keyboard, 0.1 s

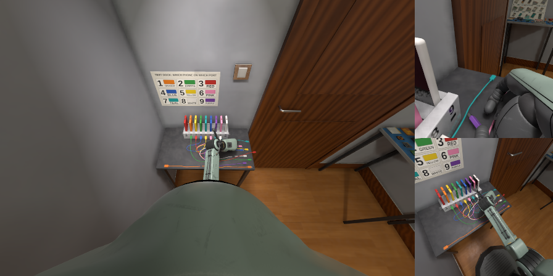R 151 847 555, -2 85 53, 100 0 3, 12, tips 22 34 128, 23 79 130, 8 52 90, -13 48 79. Base. Camera 1644, 0 82 58, 100 0 0

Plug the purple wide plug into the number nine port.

> f4 w2
